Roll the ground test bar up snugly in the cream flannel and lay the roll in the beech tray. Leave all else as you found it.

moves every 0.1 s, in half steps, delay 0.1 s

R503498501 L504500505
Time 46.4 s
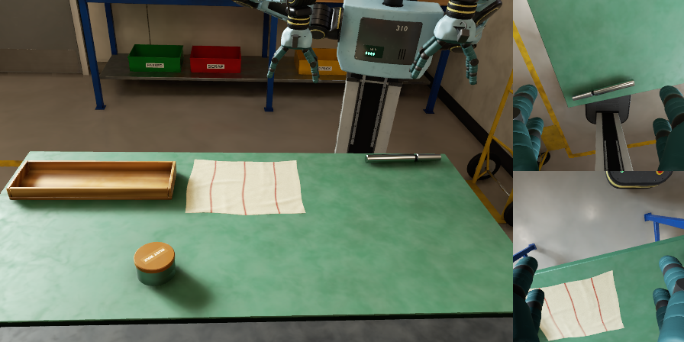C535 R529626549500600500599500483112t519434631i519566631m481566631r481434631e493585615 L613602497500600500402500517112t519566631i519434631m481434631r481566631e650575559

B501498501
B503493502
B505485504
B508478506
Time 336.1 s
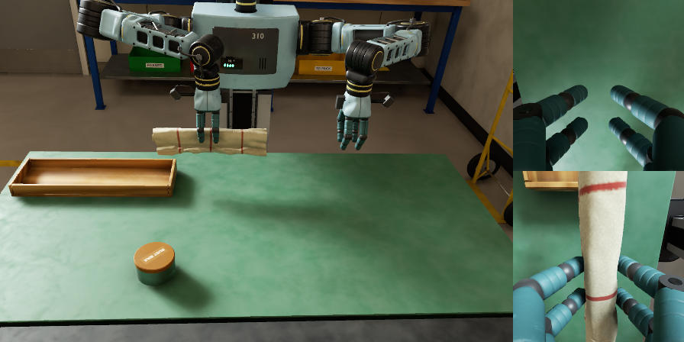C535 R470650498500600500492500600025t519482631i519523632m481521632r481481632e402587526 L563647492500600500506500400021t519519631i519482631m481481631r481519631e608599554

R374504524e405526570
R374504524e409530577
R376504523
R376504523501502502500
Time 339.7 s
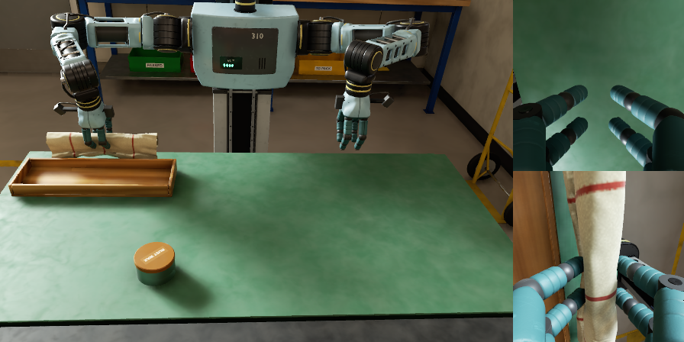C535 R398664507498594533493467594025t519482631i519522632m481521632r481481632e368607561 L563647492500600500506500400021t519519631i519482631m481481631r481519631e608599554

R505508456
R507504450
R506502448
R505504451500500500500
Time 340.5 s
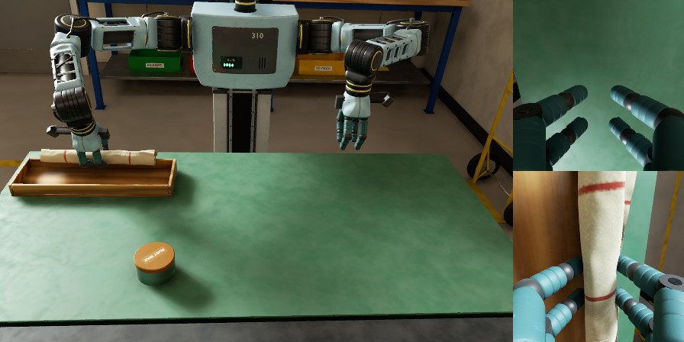C535 R399669493497590543493457590024t519482631i519522632m481521632r481481632e378603542 L563647492500600500506500400021t519519631i519482631m481481631r481519631e608599554

R503518480494500500500
R502516482487500499500
R503512484476500498500
R503508484467500497500e479496529
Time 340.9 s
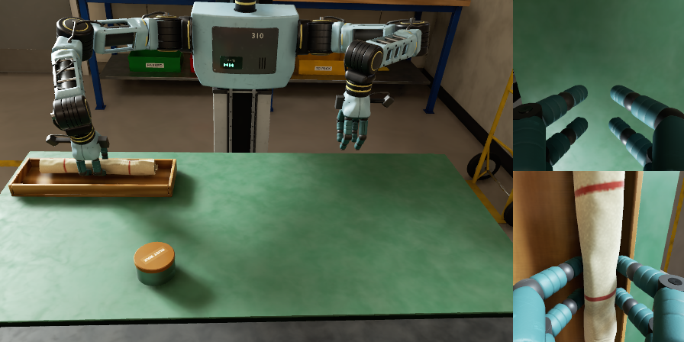C535 R399673489497592539493461592024t519482631i519522632m481521632r481481632e380604539 L563647492500600500506500400021t519519631i519482631m481481631r481519631e609599554

R503504484461500498500e472496540
R503500486458500497500e470498545
R503498486456500497500
R504498488458500497500
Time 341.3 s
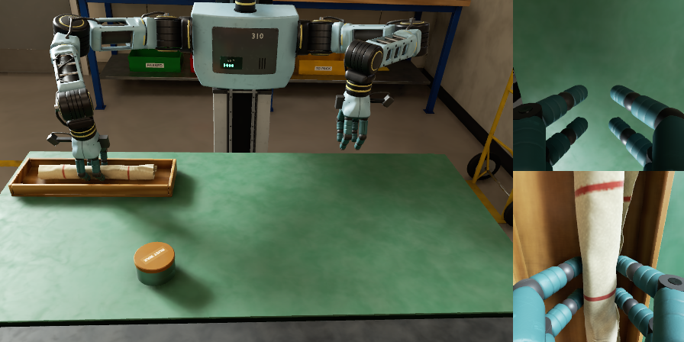C535 R399675485499598518493482598024t519482631i519522632m481521632r481481632e376604545 L563647492500600500506500400021t519519631i519482631m481481631r481519631e608599554

R503496492469500497500
hold
hold
hold
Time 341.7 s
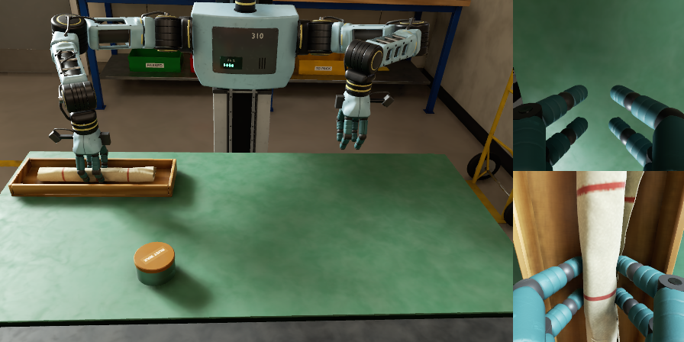C535 R399675483500600502492498600024t519482631i519522632m481521632r481481632e372606553 L563647492500600500506500400021t519519631i519482631m481481631r481519631e608599554

hold
hold
R501498502t500517493i500472488m500472488r500526488
R501500502t500507497i500484494m500485494r500513494
Rt500493499i500501498m500502498r500496498
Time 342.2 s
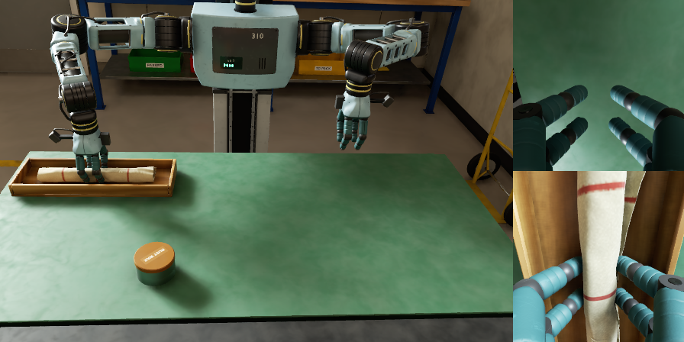C535 R399675483500600502492498600025t519482631i519522632m481521632r481481632e371606553 L563647492500600500506500400021t519519631i519482631m481481631r481519631e608599554

Rt500488500i500508499m500509499r500488499
Rt500487501i500510500m500510500r500487500
Rt500492500r500490500
Rt500497500i500504500m500504500r500496500
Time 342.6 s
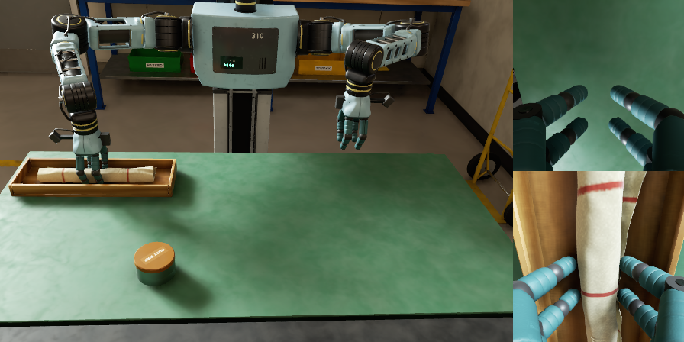C535 R399675483500600502492498600043t519470631i519529631m481529631r481471631e372606553 L563647492500600500506500400021t519519631i519482631m481481631r481519631e608599554

Ri500501500m500501500
Rt500501500
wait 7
R501480502t500489500i500511500m500511500r500489500
R501462502t500485500i500515500m500515500r500485500
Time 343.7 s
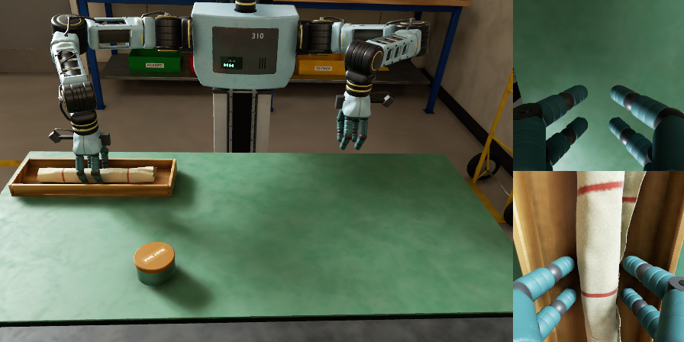C535 R399675483500600502492498600046t519469631i519531631m481531631r481469631e372606553 L563647492500600500506500400021t519519631i519482631m481481631r481519631e608599554

R500442506i500513500r500487500
R499432515
R499424537
R497420559498502501500
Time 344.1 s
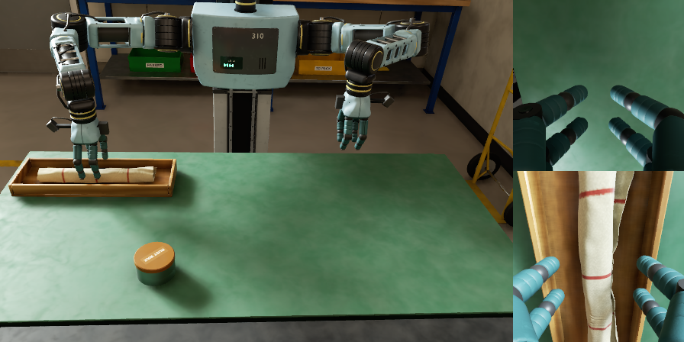C535 R399666484500600501492499600073t519455631i519545631m481545631r481455631e371605554 L563647492500600500506500400021t519519631i519482631m481481631r481519631e608599554

R495416579
R495414589
R495416589
R495424583
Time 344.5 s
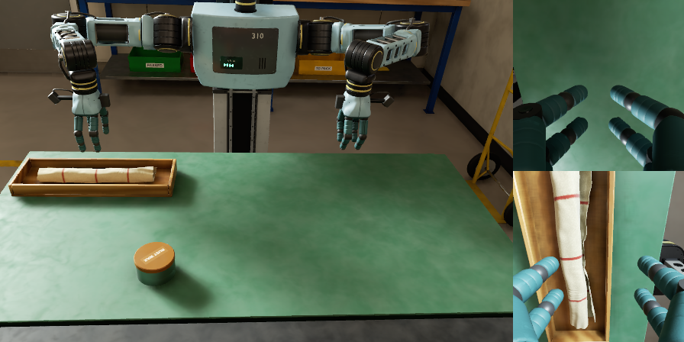C535 R398653496500600500493500600074t519455631i519545631m481546631r481455631e367607564 L563647492500600500506500400021t519519631i519482631m481481631r481519631e608599554

R498440567
R498454550500500500500
R499472530
hold
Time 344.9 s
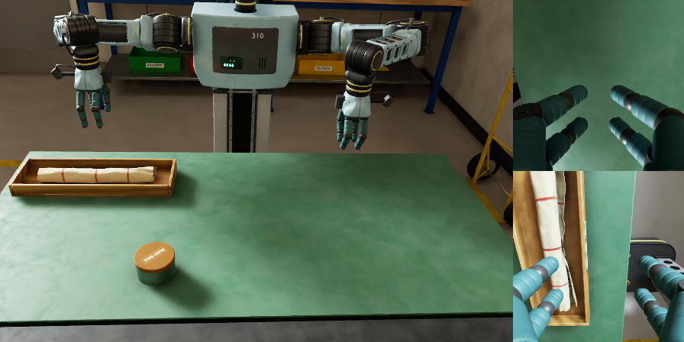C535 R398643507500600499494501600074t519455631i519545631m481546631r481455631e365610572 L563647492500600500506500400021t519519631i519482631m481481631r481519631e608599554

hold
R501498504
hold
hold
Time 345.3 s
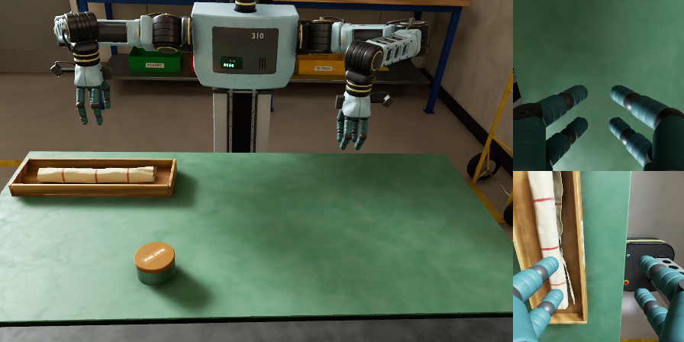C535 R398642508500600499494501600074t519455631i519545631m481546631r481455631e365611573 L563647492500600500506500400021t519519631i519482631m481481631r481519631e608599554

hold
hold
hold
hold
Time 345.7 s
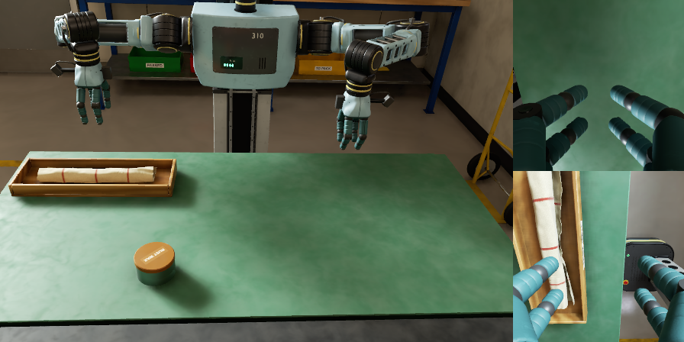C535 R398642508500600500494500600074t519455631i519545631m481546631r481455631e365611573 L563647492500600500506500400021t519519631i519482631m481481631r481519631e608599554

done
